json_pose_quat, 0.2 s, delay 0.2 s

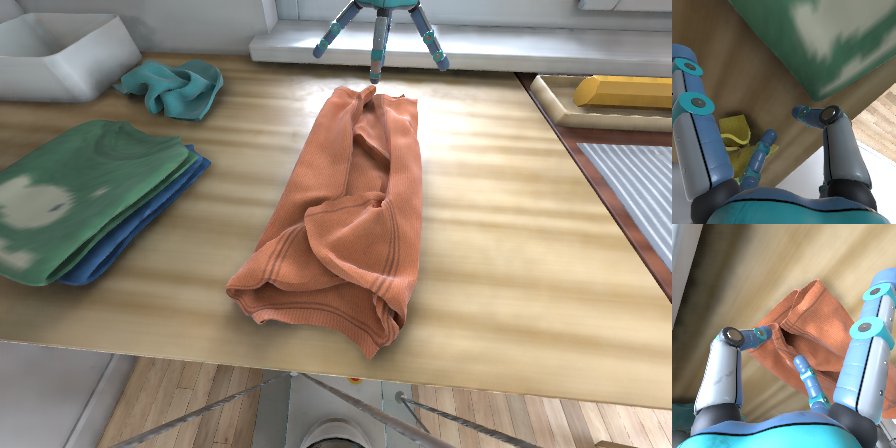R 563 -65 65, 0 0 -100, -98 22 0, 39, tips 0 -26 123, 96 0 109, 0 26 124, -96 0 108. L 310 451 58, -1 0 -100, -29 -96 1, 28, tips 0 21 123, 96 0 109, 0 -21 123, -91 0 113. Base. Head 0 56. Camera 148 0 239, 56 0 -83, 0 -100 0
{"right": {"position": [0.563, -0.065, 0.065], "rotation": [0.000, 0.626, -0.779, -0.001], "gripper": 0.039, "thumb": [0.000, -0.026, 0.123], "index": [0.096, 0.000, 0.109], "middle": [0.000, 0.026, 0.124], "ring": [-0.096, 0.000, 0.108]}, "left": {"position": [0.310, 0.451, 0.058], "rotation": [0.002, 0.989, -0.149, -0.006], "gripper": 0.028, "thumb": [0.000, 0.021, 0.123], "index": [0.096, 0.000, 0.109], "middle": [0.000, -0.021, 0.123], "ring": [-0.091, 0.000, 0.113]}, "base": [0.000, 0.000, 0.000], "head": [0.002, 0.977]}

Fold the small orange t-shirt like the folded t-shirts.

{"right": {"ring": [-0.097, 0.000, 0.108]}, "left": {"position": [0.310, 0.449, 0.040], "rotation": [0.001, 0.989, -0.149, -0.003], "index": [0.096, 0.000, 0.108], "ring": [-0.095, 0.000, 0.109]}}
